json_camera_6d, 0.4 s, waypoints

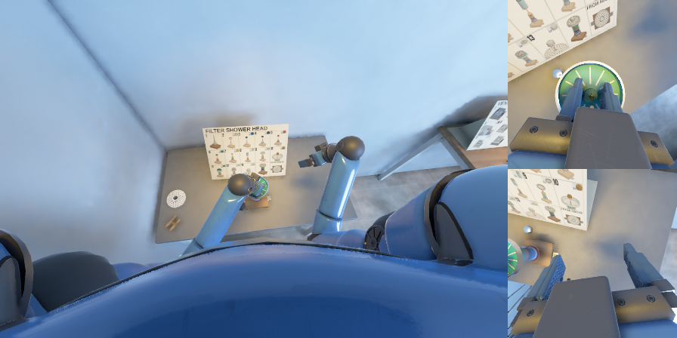R 245 -41 742, -20 9 98, 89 -40 22, 94. L 15 67 776, 27 7 96, 83 49 -27, 32. Base. Camera 905, 0 -48 -88
{"right": {"position": [0.245, -0.041, 0.742], "rotation": [-0.407, -0.913, 0.004, 0.892, -0.397, 0.218], "gripper": 0.094}, "left": {"position": [0.015, 0.067, 0.776], "rotation": [0.491, -0.868, -0.074, 0.829, 0.491, -0.267], "gripper": 0.032}, "base": [0.000, 0.000, 0.000]}

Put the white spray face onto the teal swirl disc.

{"right": {"position": [0.245, -0.041, 0.742], "rotation": [-0.407, -0.913, 0.003, 0.892, -0.397, 0.218], "gripper": 0.094}, "left": {"position": [-0.015, 0.069, 0.749], "rotation": [0.459, -0.886, -0.064, 0.853, 0.459, -0.249], "gripper": 0.055}, "base": [0.000, 0.000, 0.000]}
